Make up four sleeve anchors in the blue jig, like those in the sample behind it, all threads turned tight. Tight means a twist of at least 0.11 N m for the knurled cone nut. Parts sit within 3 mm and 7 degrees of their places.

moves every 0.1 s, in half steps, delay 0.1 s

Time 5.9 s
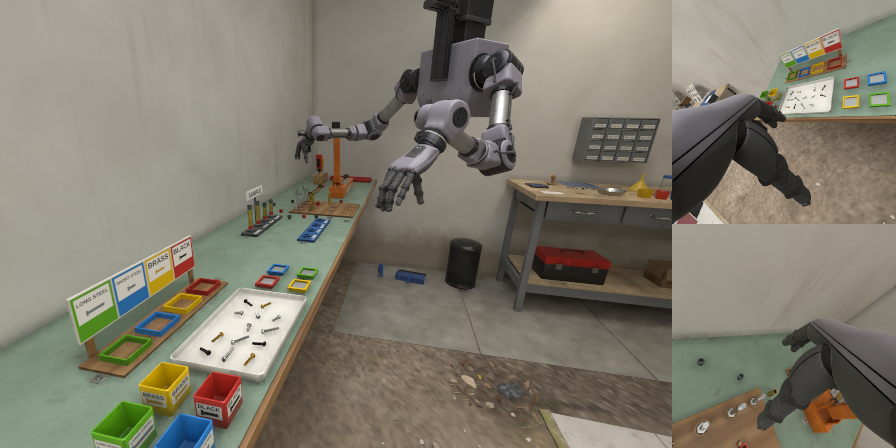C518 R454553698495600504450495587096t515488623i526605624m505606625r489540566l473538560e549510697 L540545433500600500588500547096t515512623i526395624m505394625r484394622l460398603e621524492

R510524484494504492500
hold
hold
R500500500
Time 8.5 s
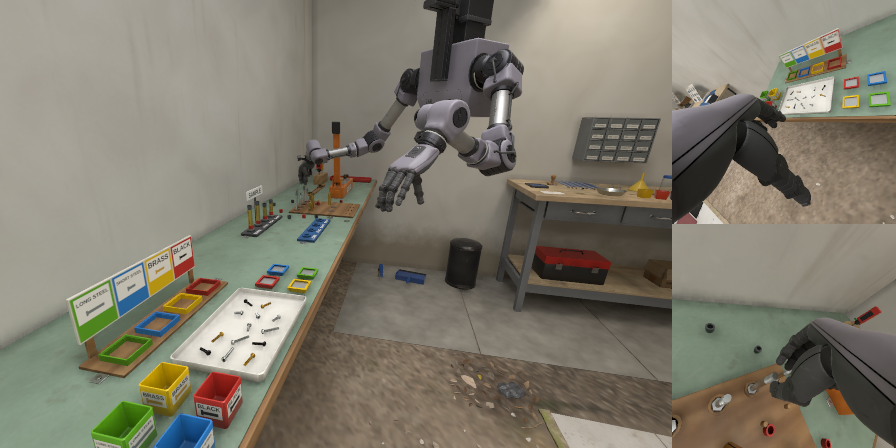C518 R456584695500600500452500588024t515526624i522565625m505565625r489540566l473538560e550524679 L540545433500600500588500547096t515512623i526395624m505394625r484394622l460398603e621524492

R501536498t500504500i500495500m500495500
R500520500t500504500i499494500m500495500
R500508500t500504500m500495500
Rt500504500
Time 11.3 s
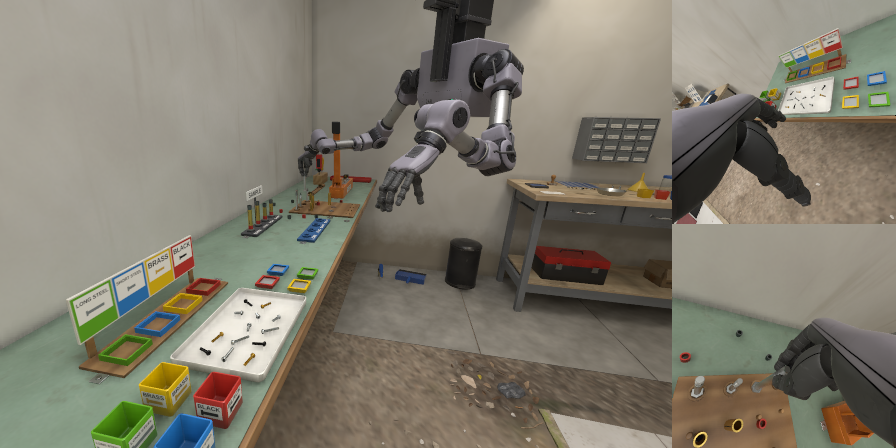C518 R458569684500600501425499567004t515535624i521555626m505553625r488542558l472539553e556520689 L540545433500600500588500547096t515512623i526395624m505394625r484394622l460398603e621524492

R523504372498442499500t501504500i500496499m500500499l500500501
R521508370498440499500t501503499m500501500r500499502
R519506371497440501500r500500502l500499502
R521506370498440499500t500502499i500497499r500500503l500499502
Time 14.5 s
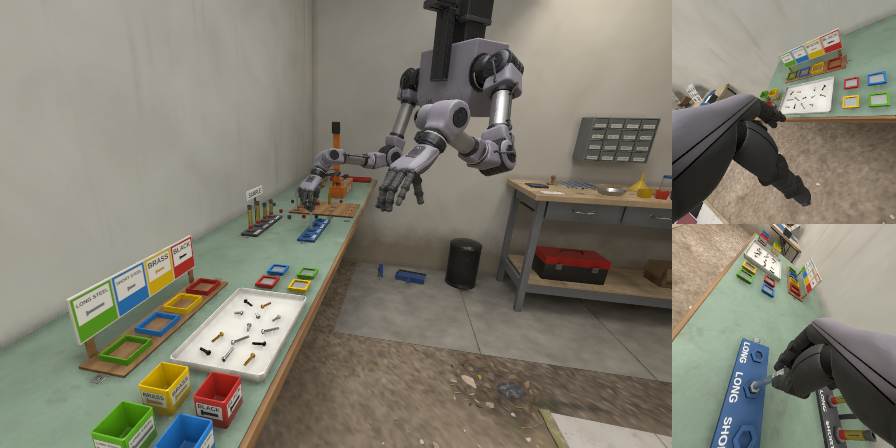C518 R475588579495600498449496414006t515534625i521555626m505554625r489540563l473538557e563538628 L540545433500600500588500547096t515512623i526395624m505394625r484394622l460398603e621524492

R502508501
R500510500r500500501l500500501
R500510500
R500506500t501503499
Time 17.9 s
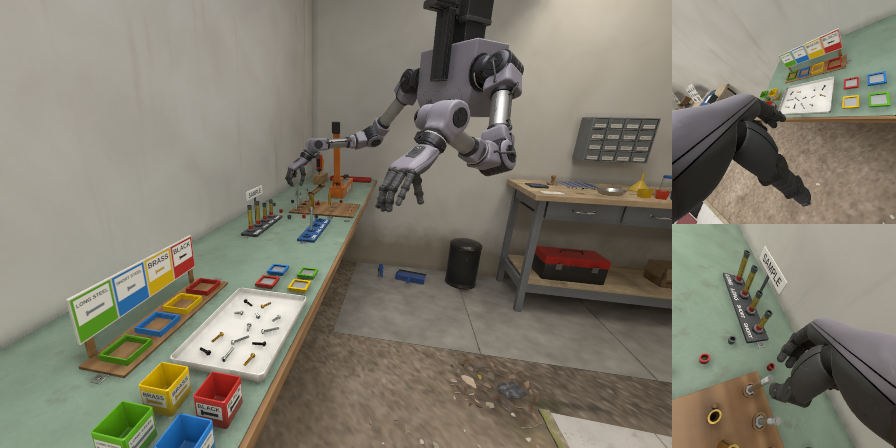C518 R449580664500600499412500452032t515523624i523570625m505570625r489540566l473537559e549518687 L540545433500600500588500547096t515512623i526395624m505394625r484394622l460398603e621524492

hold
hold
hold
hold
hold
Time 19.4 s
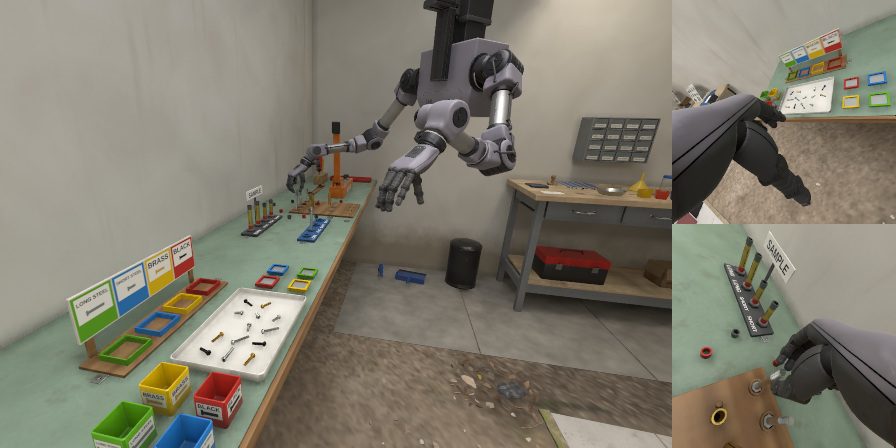C518 R449589663501600500412501452021t515529624i522566625m505564625r489540566l473537559e548521682 L540545433500600500588500547096t515512623i526395624m505394625r484394622l460398603e621524492

R500512500t500504500i500496500m500495500
Rt500504500i500496500m500495500
Rt500504500i500496500m500496500
Rt500504500i500496500
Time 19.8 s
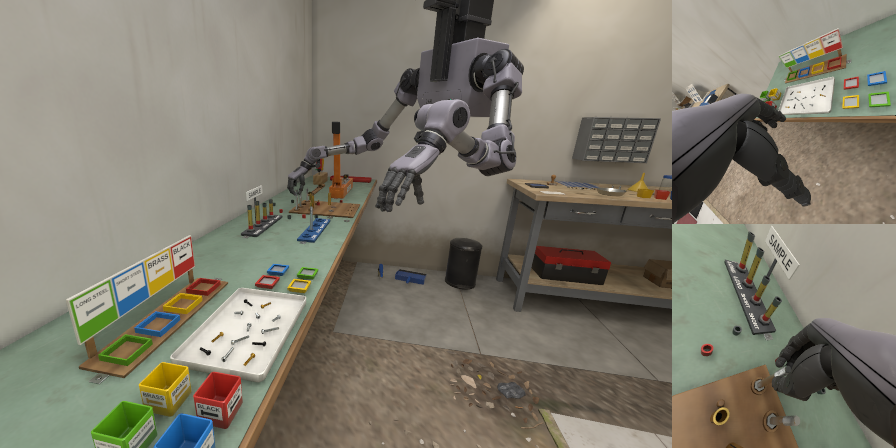C518 R450591663501600500412501453010t515534624i522561625m505558625r489540566l473537559e548522680 L540545433500600500588500547096t515512623i526395624m505394625r484394622l460398603e621524492

Rt500502500i500499500
Rt501509497i500497499m500495498r500500498l500500499
Rt501510496i500496498m500494497r500500497l500500497
Rt500506498i500498499m500495498
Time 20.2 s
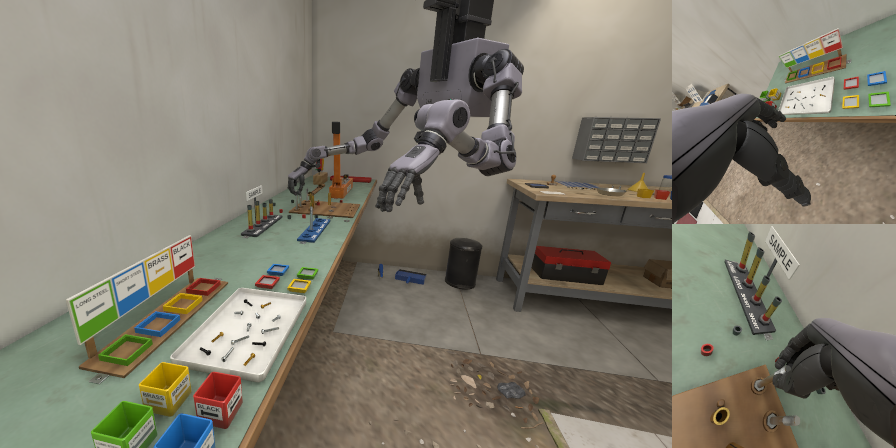C518 R450591663501600500412501453004t516537624i521558625m505556625r489541565l473537558e548522680 L540545433500600500588500547096t515512623i526395624m505394625r484394622l460398603e621524492

R500498500t500507498i500496499m500495498r500500497l500500497
R500486500t500511496i500495498m500493497r500500497l500500498
R500472500l500500498
R500456494500494500500r500500497l500501498
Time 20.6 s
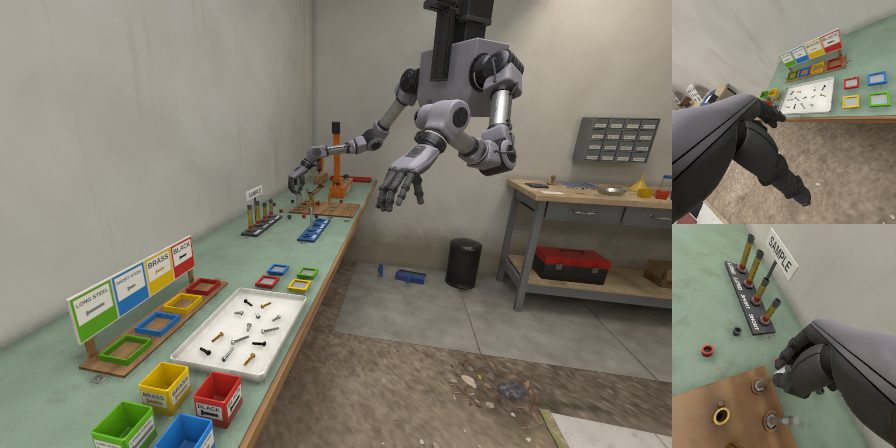C518 R450589663501600500412501453003t515538623i521557624m505555625r489541561l473537555e548522681 L540545433500600500588500547096t515512623i526395624m505394625r484394622l460398603e621524492

R503448480499486502500t501512496i500495499m500493497l500501498
R511458444500476500500t501514495i499493498m500491496r500501497l500501498
R519474409500470500500t501516494i499492497m500490495
R523486385500466500500r500501498l500501499
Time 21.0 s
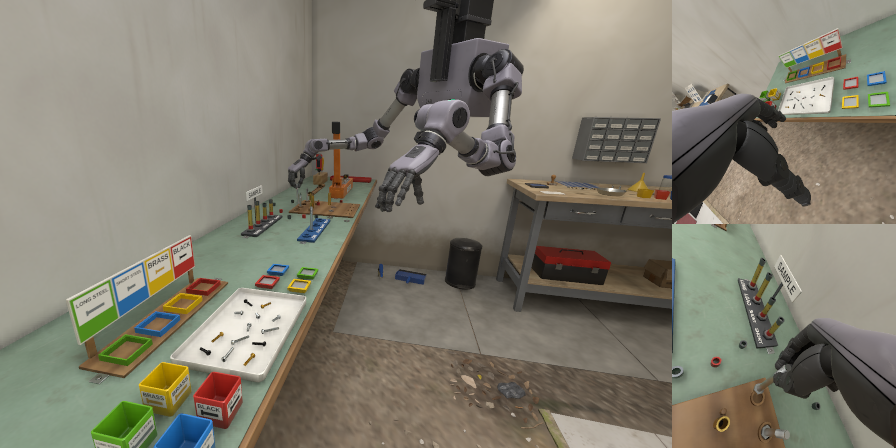C518 R451580655500600500419500442002t516538623i521557625m505555625r488541558l473538552e549520684 L540545433500600500588500547096t515512623i526395624m505394625r484394622l460398603e621524492

R527494378500464500500t501515495i499493498m500491496r500501498l500501499
R527496378498464499500t501514495r500501499l500501499
R526498376498464499500
R526496376500464500500t500511496i500494498m500493496r500501500l500501499
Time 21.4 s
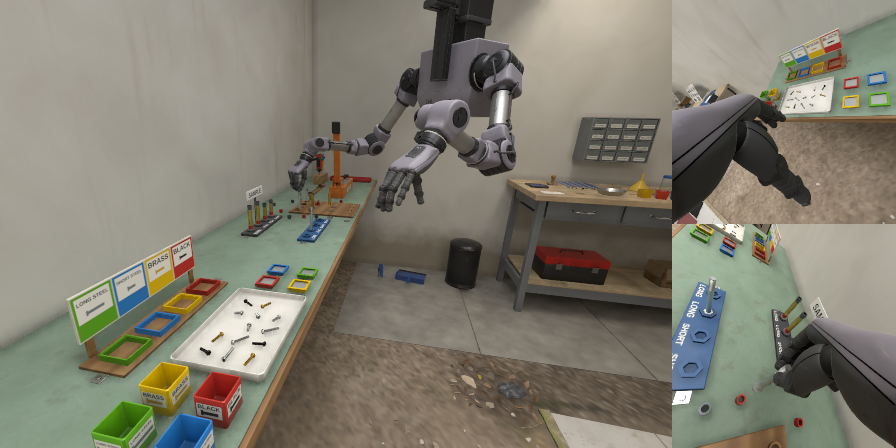C518 R457579629500600500437500422002t516539623i521556625m505555625r488542556l472540551e549527671 L540545433500600500588500547096t515512623i526395624m505394625r484394622l460398603e621524492

R527496378500466500500t500509497i500496498m500494497
R526496380500466500500t500508497
R525498378501464498500t500507498i500497499m500495498
R525498378501464498500m500495497
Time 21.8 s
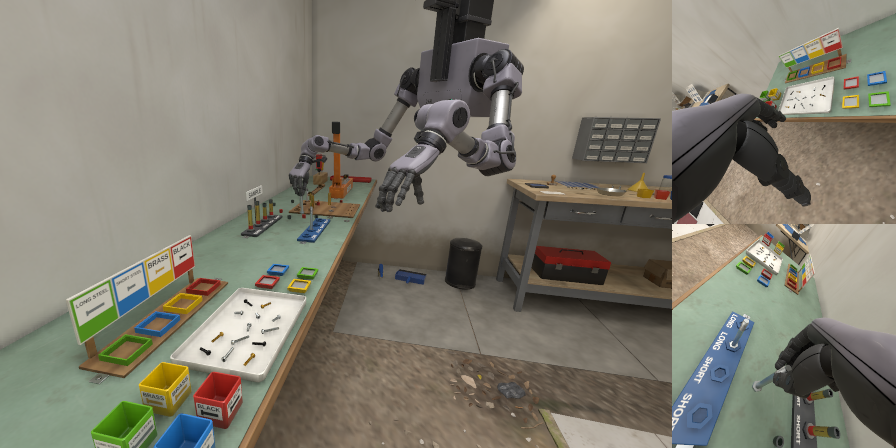C518 R463579602500600500460500409003t515538624i521557624m505555625r488543556l472540550e548532650 L540545433500600500588500547096t515512623i526395624m505394625r484394622l460398603e621524492

R526496376498464499500t500509497i500496499m500494497
R527496378498466499500
R526498382500466500500t500508497
R522510400500470500500
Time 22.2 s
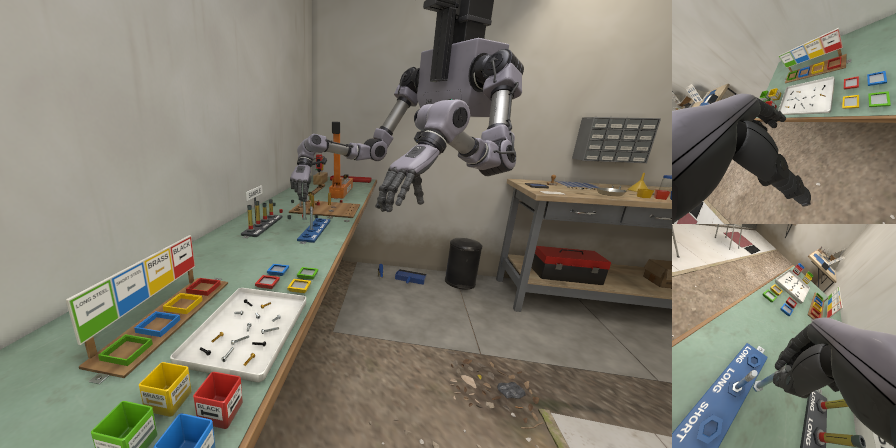C518 R469578576500600500485500401003t515538624i521557625m505555625r488543556l472540550e545530628 L540545433500600500588500547096t515512623i526395624m505394625r484394622l460398603e621524492

R518522417500472500500
R510530453500482500500
R502528482499490502500t500509497
R501520498500494500500t500510497
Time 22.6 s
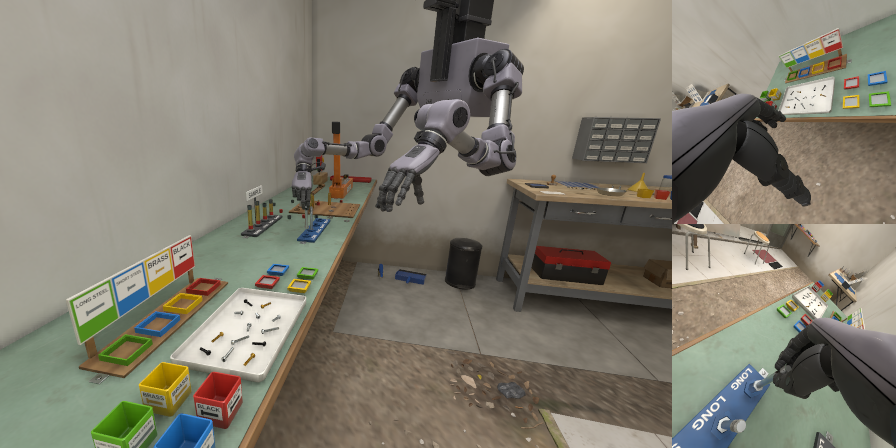C518 R472583561500600500502500400003t515538624i521556625m505555625r488543556l472540550e542524614 L540545433500600500588500547096t515512623i526395624m505394625r484394622l460398603e621524492

R500510500
hold
hold
hold
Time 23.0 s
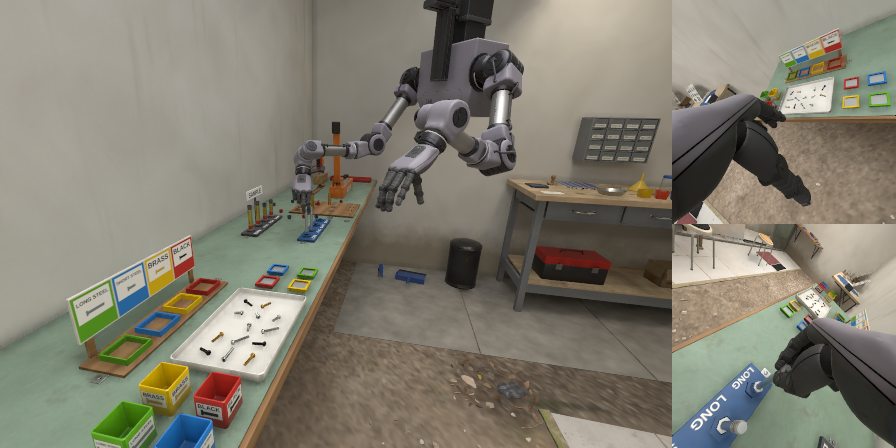C518 R472585561500600500505500400003t515538624i521557625m505555625r488543556l472540550e541523613 L540545433500600500588500547096t515512623i526395624m505394625r484394622l460398603e621524492

Rt499508497
hold
R499500502
hold
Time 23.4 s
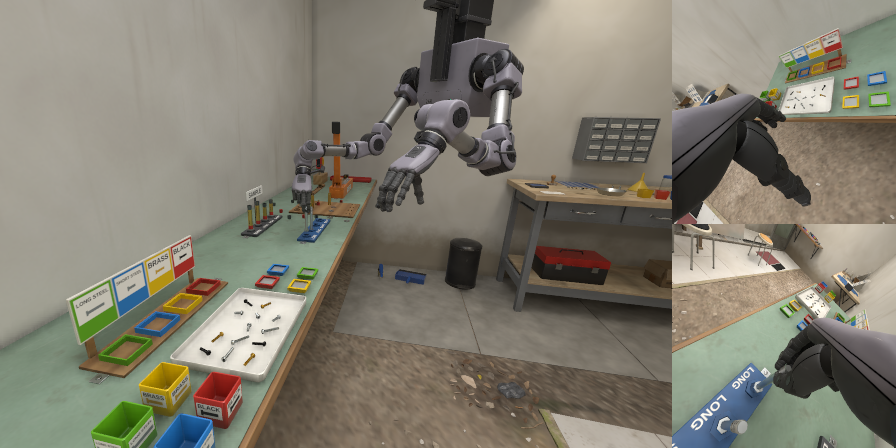C518 R472585561500600500504500400003t515538624i521556625m505555625r488543556l472540550e541523613 L540545433500600500588500547096t515512623i526395624m505394625r484394622l460398603e621524492

Rt500509497
hold
hold
R498500499497496501500
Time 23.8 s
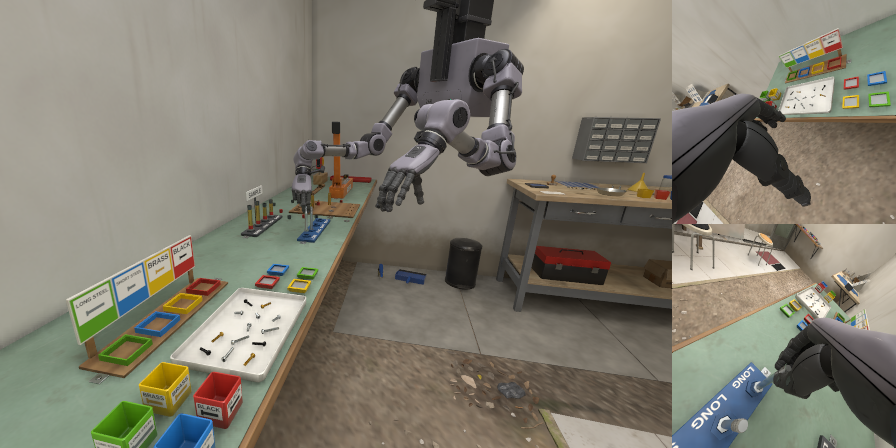C518 R471585561500600500504500400003t515538624i521556625m505555625r488543556l472540550e541523613 L540545433500600500588500547096t515512623i526395624m505394625r484394622l460398603e621524492

R498504499496492501500
R500508500496488499500
R500510500494486498500
R500510500494488498500
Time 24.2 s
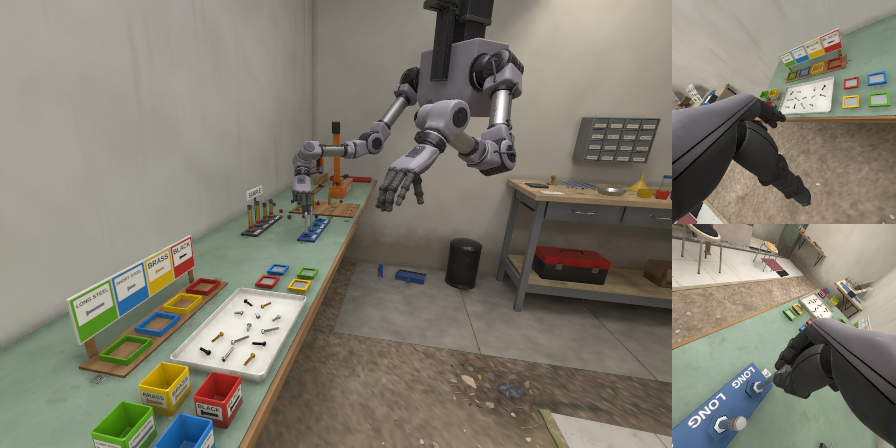C518 R471587561501600498511498401003t515538624i521556625m505555625r488543556l472540550e539522613 L540545433500600500588500547096t515512623i526395624m505394625r484394622l460398603e621524492

R499510502498492499500
R499506502500496500500
hold
hold
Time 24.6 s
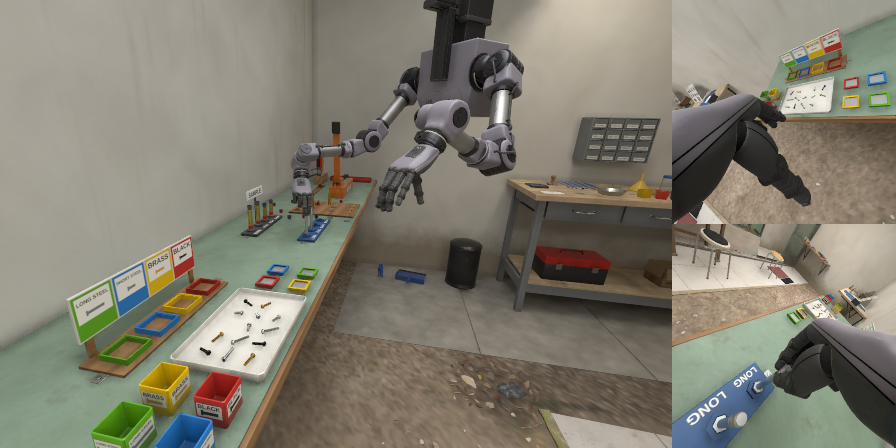C518 R471588561501600496516496401003t515538624i521556625m505555625r488543556l472540550e536520613 L540545433500600500588500547096t515512623i526395624m505394625r484394622l460398603e621524492

R501504498
R501510498
R500512500
R498510499
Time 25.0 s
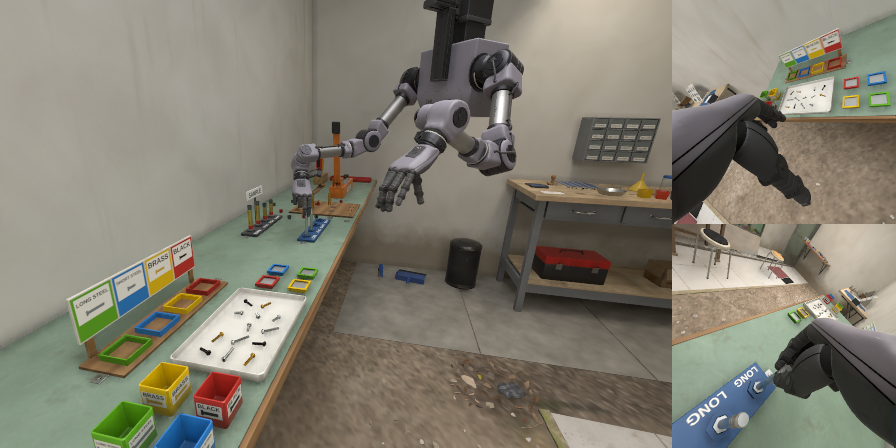C518 R472590561501600496516496401003t515538624i521556625m505555625r488543556l472540550e536520613 L540545433500600500588500547096t515512623i526395624m505394625r484394622l460398603e621524492

R500506500
R500502500
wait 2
Rt500504498i500498499m500497498
R500498500t500501500i500499500m500499500
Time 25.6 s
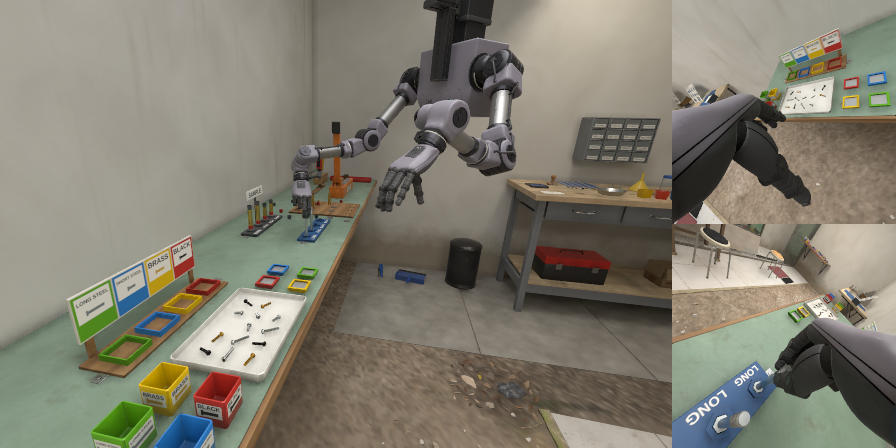C518 R471591561501600496516496401003t515538624i521556625m505555625r488543556l472540550e535519613 L540545433500600500588500547096t515512623i526395624m505394625r484394622l460398603e621524492

Rt500499500i500501500m500501500
R500494500i500501500
R500484500t500499500i500502500m500501500
R500470500m500501500
